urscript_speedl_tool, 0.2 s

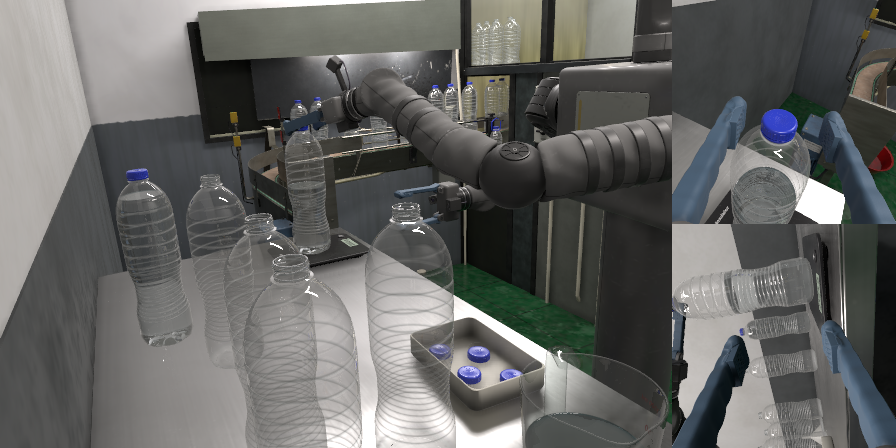R 143 361 1270, -92 0 -39, 0 100 0, 70. L -82 115 1181, -69 25 68, 70 0 71, 70. Camera 437, -2 29 96, 100 8 0

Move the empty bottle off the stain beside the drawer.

speedl(in_tool([0.000, 0.000, 0.000, 0.00, 0.00, 0.00]), a=5) # right
rq_move(111) # right
speedl(in_tool([0.006, -0.003, -0.071, -0.01, -0.06, 0.00]), a=5) # left
rq_move(111) # left
